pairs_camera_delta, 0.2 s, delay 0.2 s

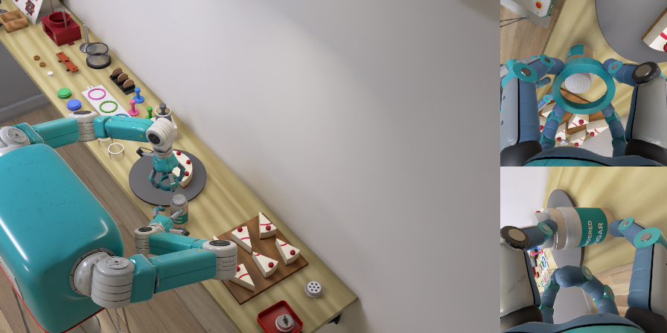R -263 178 1940, 22 -20 95, -73 62 30, 14, tips 0 -45 123, 43 0 123, 0 -18 79, -43 0 123. L -271 51 1937, 2 73 68, -43 -60 67, 60, tips 0 36 123, 36 0 123, 0 -37 123, -37 0 123. Camera 1626, 6 -69 -72

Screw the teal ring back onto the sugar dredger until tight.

R: position x=-2 y=+19 z=+15 rotation rx=+6.2 ry=-0.1 rz=+9.7 grip=+1 index index_x=+1 index_y=+0 index_z=+0 middle middle_x=+0 middle_y=+0 middle_z=+1 ring ring_x=+0 ring_y=+0 ring_z=+0 | L: position x=+14 y=+8 z=-6 rotation rx=+3.8 ry=-2.5 rz=+3.6 grip=-15 thumb thumb_x=+0 thumb_y=-18 thumb_z=-5 index index_x=-32 index_y=-7 index_z=-13 middle middle_x=+0 middle_y=+32 middle_z=-13 ring ring_x=+32 ring_y=-7 ring_z=-13
